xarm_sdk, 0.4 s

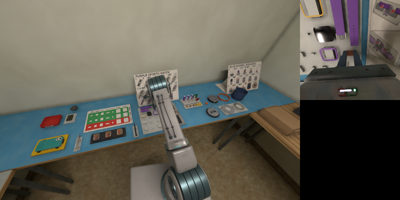R 675 13 12, 0 0 -100, 99 12 0, 20. Base. Camera 5 140 771, 71 -9 -70, -13 -99 0
arm.set_servo_cartesian([675.2, 12.6, 12.0, -180.0, -0.1, 96.9])
arm.set_gripper_position(157)
base.move(0.0, 0.0, 0.0)

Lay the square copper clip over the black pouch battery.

arm.set_servo_cartesian([675.5, 12.8, 22.9, -180.0, -0.2, 96.9])
arm.set_gripper_position(145)
base.move(-0.2, 0.0, 0.0)
